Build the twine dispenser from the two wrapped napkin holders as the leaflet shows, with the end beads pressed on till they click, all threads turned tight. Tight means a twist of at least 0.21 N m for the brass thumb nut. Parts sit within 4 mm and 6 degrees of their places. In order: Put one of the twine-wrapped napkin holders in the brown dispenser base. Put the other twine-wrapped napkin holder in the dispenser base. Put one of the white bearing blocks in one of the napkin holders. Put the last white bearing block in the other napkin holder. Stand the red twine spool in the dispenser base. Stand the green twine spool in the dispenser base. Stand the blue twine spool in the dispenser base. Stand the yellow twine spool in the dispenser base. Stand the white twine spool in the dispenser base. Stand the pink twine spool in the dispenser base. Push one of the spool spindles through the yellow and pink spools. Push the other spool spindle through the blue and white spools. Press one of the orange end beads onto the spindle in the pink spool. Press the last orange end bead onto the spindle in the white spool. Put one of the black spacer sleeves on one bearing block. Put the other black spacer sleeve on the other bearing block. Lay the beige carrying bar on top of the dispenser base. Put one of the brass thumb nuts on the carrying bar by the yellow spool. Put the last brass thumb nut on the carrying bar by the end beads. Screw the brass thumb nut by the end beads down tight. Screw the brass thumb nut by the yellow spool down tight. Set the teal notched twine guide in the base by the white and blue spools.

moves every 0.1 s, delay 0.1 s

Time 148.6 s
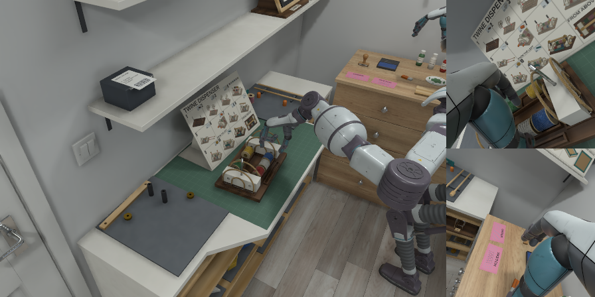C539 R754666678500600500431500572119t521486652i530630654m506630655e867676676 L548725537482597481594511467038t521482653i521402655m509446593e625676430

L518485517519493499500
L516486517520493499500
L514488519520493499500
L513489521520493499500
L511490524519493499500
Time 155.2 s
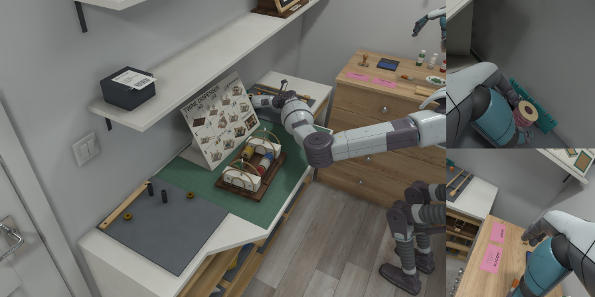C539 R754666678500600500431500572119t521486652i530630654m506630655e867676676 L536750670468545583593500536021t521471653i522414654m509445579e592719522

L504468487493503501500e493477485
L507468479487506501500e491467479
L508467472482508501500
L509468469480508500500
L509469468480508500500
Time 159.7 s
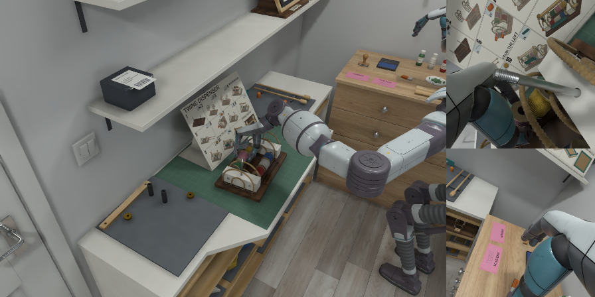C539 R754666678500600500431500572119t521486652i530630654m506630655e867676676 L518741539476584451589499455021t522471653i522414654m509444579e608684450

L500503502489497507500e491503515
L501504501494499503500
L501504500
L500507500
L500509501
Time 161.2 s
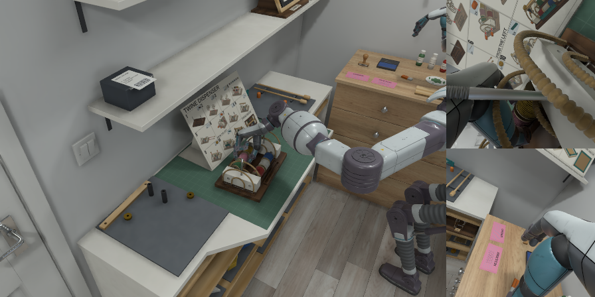C539 R755666678500600500431500572119t521486652i530630654m506630655e867676676 L518744539474577442591500458021t520471653i522414654m509444579e604685455

L500493499t501501500i500499500
L500481500
L500471500t500501500i500499500
L501469501t500501500i500499500
L500480500t500505500i499495500m500500501
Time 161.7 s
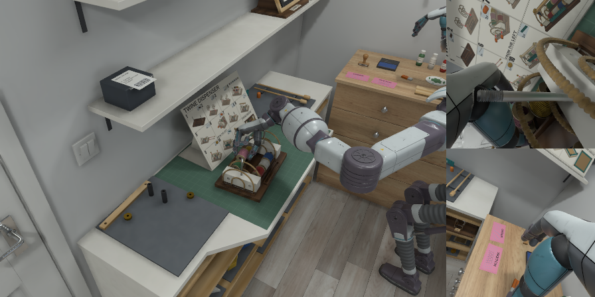C539 R754666678500600500431500572119t521486652i530630654m506630655e867675676 L518736539472575440591500458024t521473653i522412654m509444579e604684455

L499492500t500506500i499494500m500501506
Lm500502509
Lt501502500m500501509
Lm500500507
L507489499m500499505
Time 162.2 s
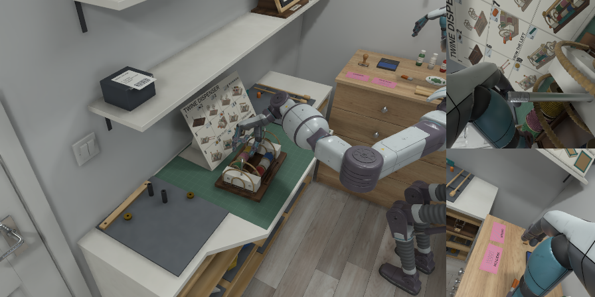C539 R754666678500600500431500572119t521486652i530630654m506630655e867675676 L518732539472575440591500458032t521479653i521406654m509446589e604684455

L518471497
L528455495
L532450494
L531450494
L530450495
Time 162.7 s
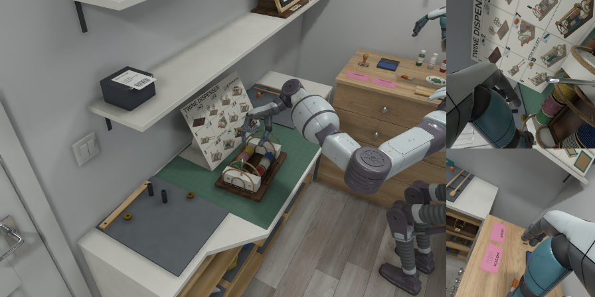C539 R754666678500600500431500572119t521486652i530630654m506630655e867675676 L528715537471575440591501458033t521479653i521406654m509445592e607682451

L530451495
L531450495
L525460495
L514478497
hold
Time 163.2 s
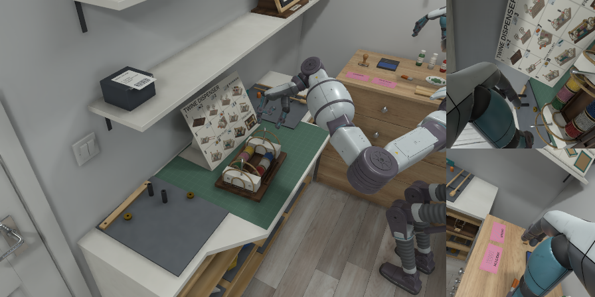C539 R754666678500600500431500572119t521486652i530630654m506630655e867675676 L542692534471575440591501458033t521479653i521406654m509445592e609679448

L499501501
hold
hold
B500502500
B500506500
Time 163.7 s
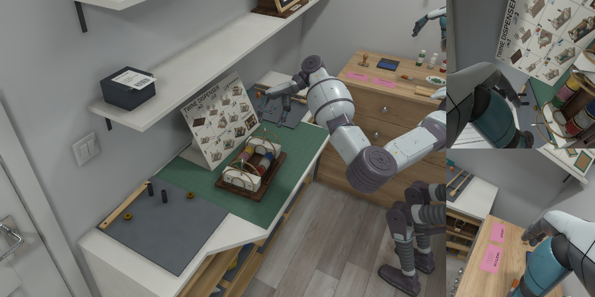C539 R754666678500600500431500572119t521486652i530630654m506630655e867675676 L542692534472575440591500458033t521479653i521406654m509445592e609679448

B499510500
B499514500
B499518500
B499522500
B499526500
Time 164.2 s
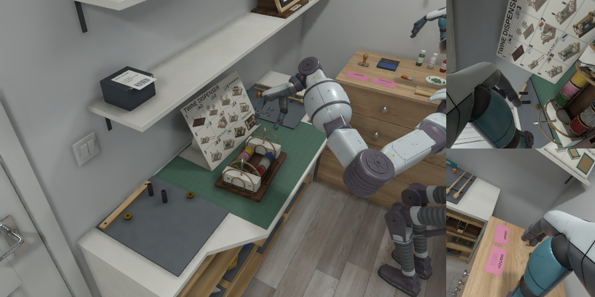C539 R750666673500600500431500572119t521486652i530630654m506630655e863676672 L538692530472575440591500458033t521479653i521406654m509445592e605679445

B499529500
B499532500
B499534500
B498537500
B498539500
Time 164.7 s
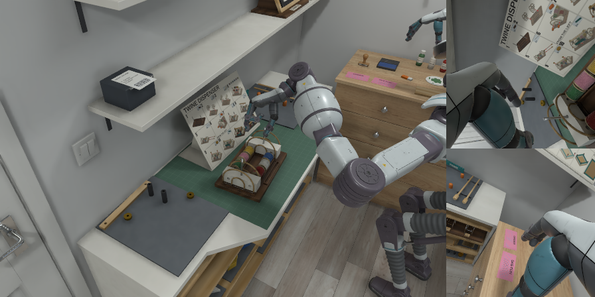C539 R739666662500600500431500572119t521486652i530630654m506630655e853676662 L527692519472575440591500458033t521479653i521406654m509445592e595679434

B498540499
B499541499
B498542500
B498542500
B498541500
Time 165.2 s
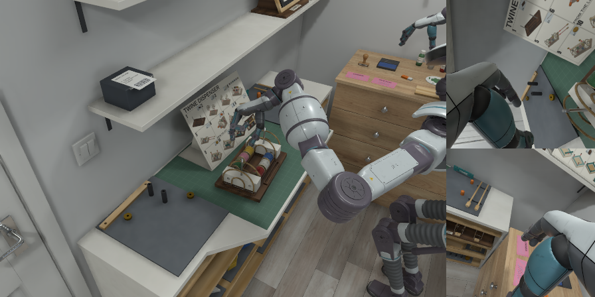C539 R725666648500600500431500572119t521486652i530630654m506630655e839676647 L513692504472575440591500458033t521479653i521406654m509445592e580679420

B498540500
B498539500
B499538500
B499536500
B499534500
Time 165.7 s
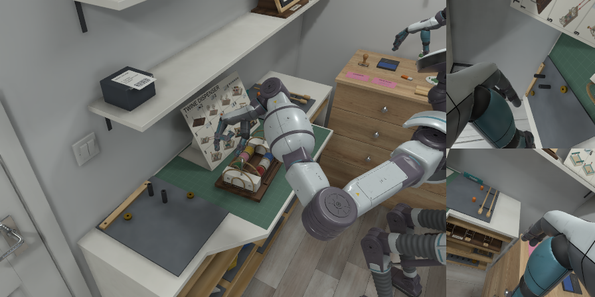C539 R711666633500600500431500573119t521486652i530630654m506630655e825675633 L499692490472575440591500458033t521479653i521406654m509445592e566679405

B498531500
B499527500
B499524500
B499520500
B499517500
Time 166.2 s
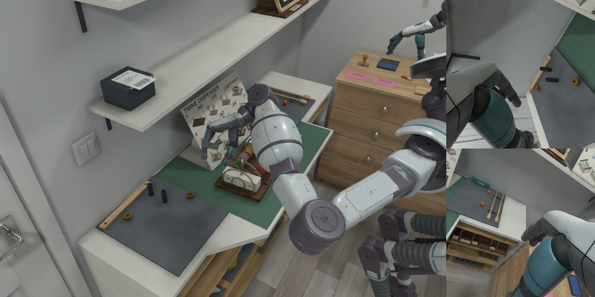C539 R701666623500600500431500573119t521486652i530630654m506630655e815675622 L489692480472575440591500458033t521479653i521406654m509445592e556679395

B499512500
B500508500
hold
hold
hold
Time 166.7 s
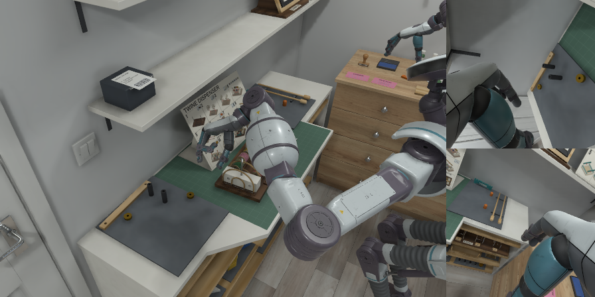C539 R698666620500600500431500573119t521486652i530630654m506630655e811675618 L486692476472575440591500458033t521479653i521406654m509445592e552679391

hold
hold
hold
hold
hold
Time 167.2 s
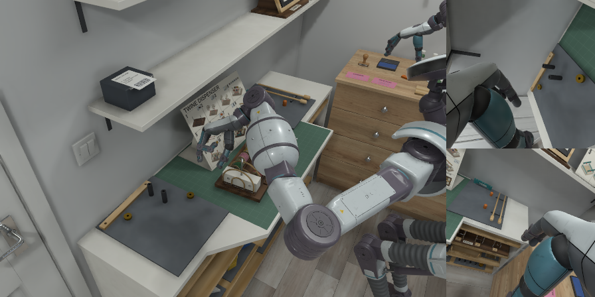C539 R698666620500600500431500573119t521486652i530630654m506630655e811675618 L486692477472575440591500458033t521479653i521406654m509445592e552679391

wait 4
R500500501
R501501501500501500500
R501501501
R501501501499501500500
R500500502499501501500
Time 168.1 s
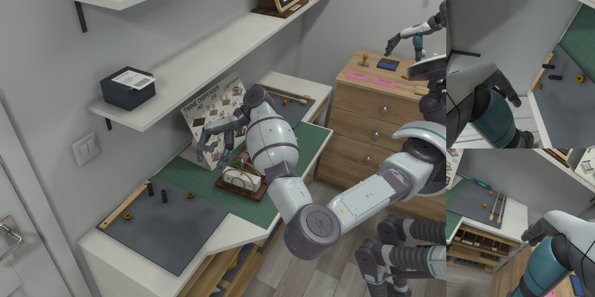C539 R698666620500600500432500573119t521486652i530630654m506630655e811676618 L486692477472575440591500458033t521479653i521406654m509445592e552679391

R500501502
R501501502500501500500
R501502502500502500500
R501502503
R501502503499502501500
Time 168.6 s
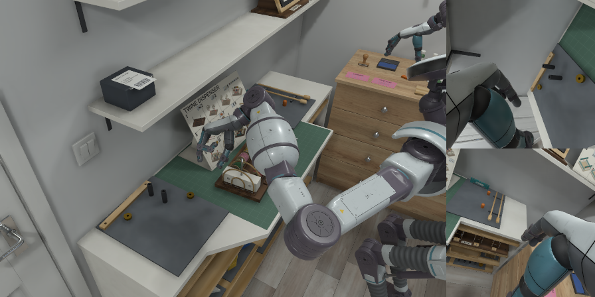C539 R698667621499600499434500575119t521486652i530630654m506630655e811676618 L486692477472575440591500458033t521479653i521406654m509445592e552679391

R501501503
R501502503499502501500
R500502503499502501500
R500502504499502501500
R500502504499502500500
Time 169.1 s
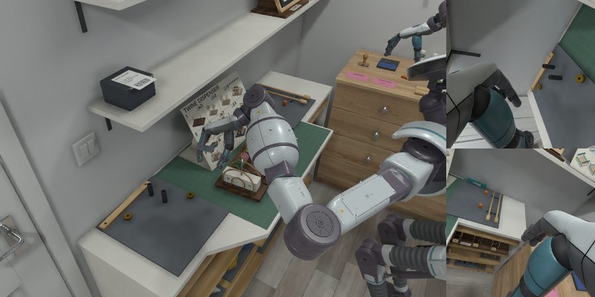C539 R699668623497600497436500577119t521486652i530630654m506630655e812678617 L486692477472575440591500458033t521479653i521406654m509445592e552679391

R501503504499502500500
R501503504499503501500
R501503504499503501500
R500503504499502501500
R499503504498502501500
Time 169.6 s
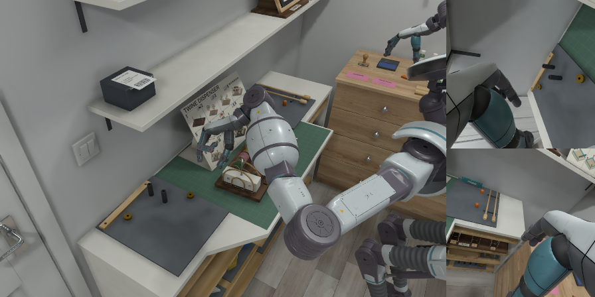C539 R699669625496600495439501580119t521486652i530630654m506630655e812679617 L486692477472575440591500458033t521479653i521406654m509445592e552679391

R499503504498502501500
R499503504499503501500
R499503505499503501500
R499504505499503501500
R498504504498502501500
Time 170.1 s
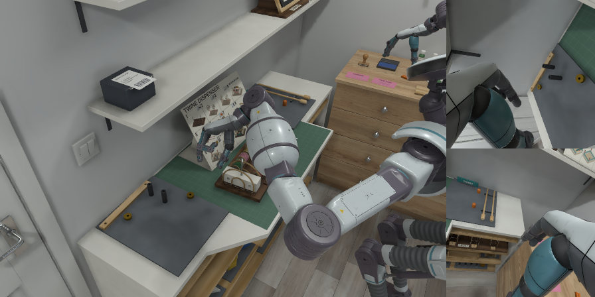C539 R698671627494600493443503582119t521486652i530630654m506630655e813680616 L486692477472575440591500458033t521479653i521406654m509445592e552679391

R498504504499502501500
R497503504499502501500
R497504504499502502500
R496504504498502502500
R496504504498502501500
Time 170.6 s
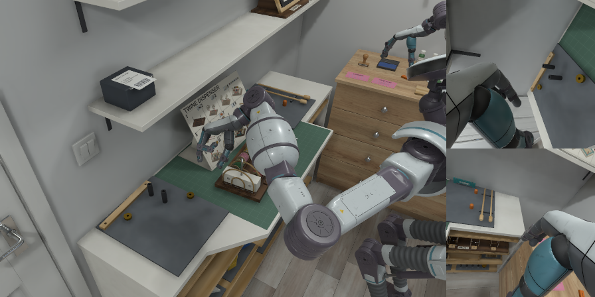C539 R697673629491599491446503584119t521486652i530630654m506630655e813680616 L486692477472575440591500458033t521479653i521406654m509445592e552679391

R496503504499502501500
R495504504499502501500
R495504504499502501500
R494504503499502500500
R494503503499502500500
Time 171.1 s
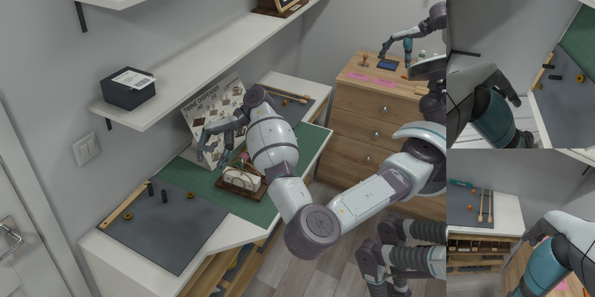C539 R695675631490599488449505586119t521486652i530630654m506630655e813680616 L486692477472575440591500458033t521479653i521406654m509445592e552679391

R493503503499502501500
R493503503499501501500e497499503
R493503503499501501500e497498503
R493502503e496496503
R492501503499502500500e497494503
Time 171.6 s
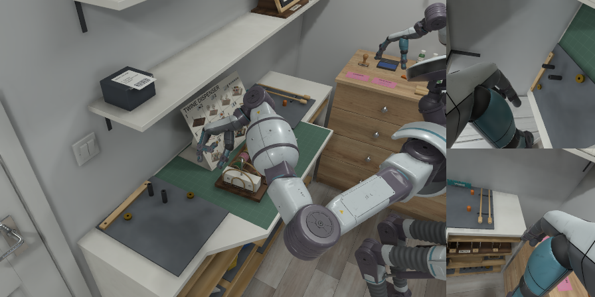C539 R691676632489598487451506587119t521486652i530630654m506630655e811679618 L486692477472575440591500458033t521479653i521406654m509445592e552679391

R492502502e482515517
R491502502e461545534
R489502502500501500500e460545535
R483503501e454542539
R475506500500499499500e450536542
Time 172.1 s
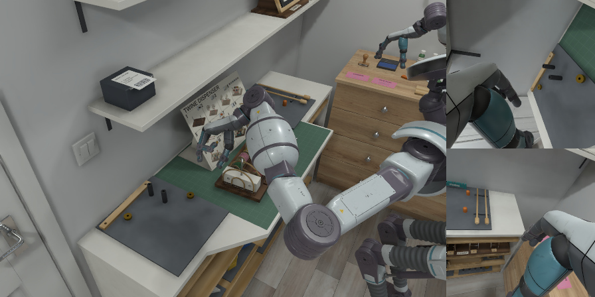C539 R692676634488598486454507589119t521486652i530630654m506630655e811679618 L486692477472575440591500458033t521479653i521406654m509445592e552679391

R467504499500499499500e446529545
R461503498501498498500e443521547
R458500497e440515548
R455498496502498497500e442507548
R453497496e441500547
